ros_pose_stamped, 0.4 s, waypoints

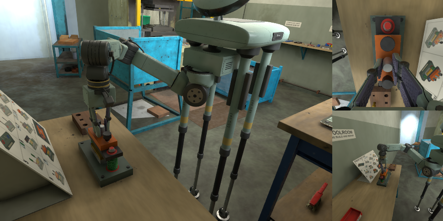R 685 -39 137, 0 0 -100, 98 -18 0, 21. Base. Camera 1000 522 523, -67 -60 -44, -69 72 7
pose: {position: {x: 0.6848, y: -0.0393, z: 0.1365}, orientation: {x: 0.768, y: 0.640, z: -0.002, w: 0.000}}
gripper: {position: 0.0207}
base: {forward: 0.0000, left: 0.0000, turn_left: 0.000}

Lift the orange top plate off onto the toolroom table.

pose: {position: {x: 0.6848, y: -0.0393, z: 0.1505}, orientation: {x: 0.768, y: 0.640, z: -0.002, w: 0.001}}
gripper: {position: 0.0124}
base: {forward: 0.0001, left: 0.0002, turn_left: 0.000}
